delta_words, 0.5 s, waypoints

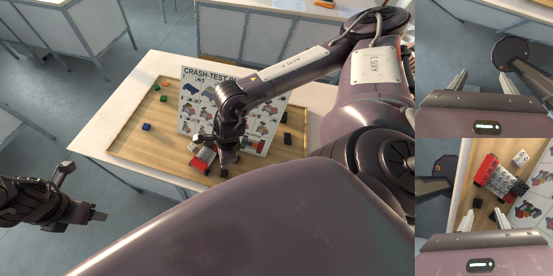R 58 560 249, 0 100 0, -12 0 99, 48. L -332 513 55, 0 100 0, 99 0 -15, 74. Base. Head -30 59. Camera 681, 0 86 51, 100 0 0

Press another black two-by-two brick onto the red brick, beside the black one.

R right 14 down 43 near 25 cw 18 L up 1 tipaway 0 B500500500
